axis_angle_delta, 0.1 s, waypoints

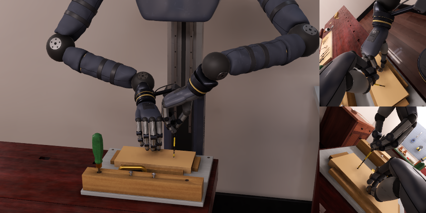R 431 -1 37, 36 14 -92, 87 32 39, 0, tips 15 40 124, 21 55 125, 4 55 125, -12 56 122, -27 58 110. L 448 64 113, -4 -3 -100, 14 99 -3, 0, tips 13 -49 120, 21 -50 124, 5 -53 125, -12 -47 122, -28 -49 109. Base. Camera 1688 273 652, -91 -19 -36, -20 98 -1

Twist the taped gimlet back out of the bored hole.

right position: 0.0 -0.2 -0.8; rotation: -0.71 0.71 0.03 0.9; gripper: 1.8; thumb: -0.1 -1.8 0.3; index: 0.0 0.0 0.0; middle: 0.0 -0.1 0.0; ring: 0.0 0.0 0.0; little: 0.0 0.1 0.0
left position: 0.1 -0.7 0.1; rotation: 0.01 0.03 1.00 14.7; thumb: 0.7 -2.8 -1.8; index: -0.2 1.8 -1.0; middle: 0.0 1.3 -0.7; ring: 0.0 0.0 0.0; little: 0.0 0.0 0.0
base: 0.0 0.0 0.0
